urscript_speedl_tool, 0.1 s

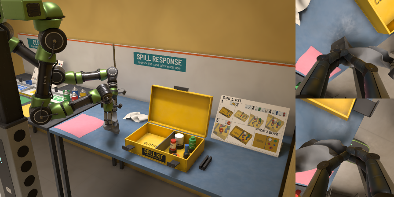R -239 730 1422, 1 100 1, -8 1 -100, 0, tips 0 3 142, 12 13 146, -12 16 145. L -229 712 1576, 0 100 1, 12 1 -99, 0, tips 0 8 144, 12 0 144, -12 -3 146. Base. Camera 1736, 0 38 93, 100 1 0

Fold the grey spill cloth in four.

speedl(in_tool([0.037, -0.060, -0.059, 0.13, 0.16, -0.29]), a=5) # right
rq_move(255) # right
set_thumb([0.000, 0.000, 0.000]) # right
set_index([0.000, 0.000, 0.000]) # right
set_middle([0.000, 0.000, 0.000]) # right
speedl(in_tool([-0.026, -0.056, -0.053, 0.07, 0.13, -0.43]), a=5) # left
rq_move(255) # left
set_thumb([0.000, 0.000, 0.000]) # left
set_index([0.000, 0.000, 0.000]) # left
set_middle([0.000, 0.000, 0.000]) # left
set_base([0.000, 0.000, 0.00])
